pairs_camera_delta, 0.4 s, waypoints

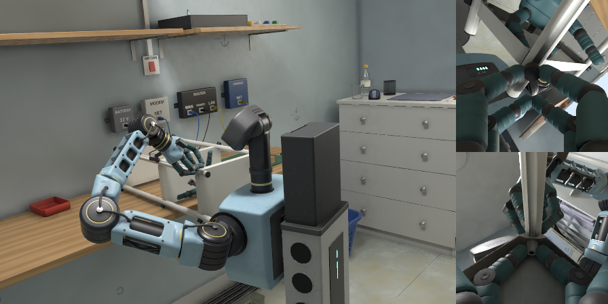R -96 75 1402, -26 -53 -81, -53 78 -34, 112, tips 18 -92 115, 19 92 115, -19 11 131, -19 -13 132. L -98 44 1347, 65 51 57, 6 -78 63, 11, tips 19 14 130, 19 -14 131, -19 -6 128, -19 5 128. Base. Camera 1346, -8 -97 -23

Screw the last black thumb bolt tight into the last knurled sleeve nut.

R: position x=+0 y=+0 z=+0 rotation rx=+0.8 ry=-0.2 rz=+0.2 thumb thumb_x=+0 thumb_y=+0 thumb_z=+0 index index_x=+0 index_y=+0 index_z=+0 middle middle_x=+0 middle_y=-11 middle_z=-4 ring ring_x=+0 ring_y=+11 ring_z=-4 | L: position x=-9 y=+17 z=-6 rotation rx=+35.9 ry=+33.6 rz=+38.1 grip=-11 thumb thumb_x=+0 thumb_y=-15 thumb_z=-6 index index_x=+0 index_y=+23 index_z=-11 middle middle_x=+0 middle_y=+12 middle_z=-7 ring ring_x=+0 ring_y=-13 ring_z=-7 | base forward=+0 left=+1 turn_left=+0.0
